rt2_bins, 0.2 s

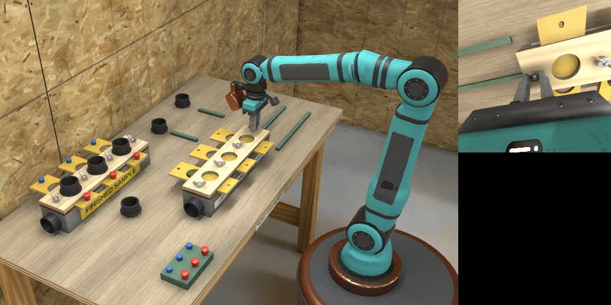R 528 -58 109, 0 1 -100, 7 100 1, 19. Base. Camera -120 1549 1157, 35 -75 -56, -91 -42 -1

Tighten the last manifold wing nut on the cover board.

0 128 128 128 128 128 128 255 128 128 128
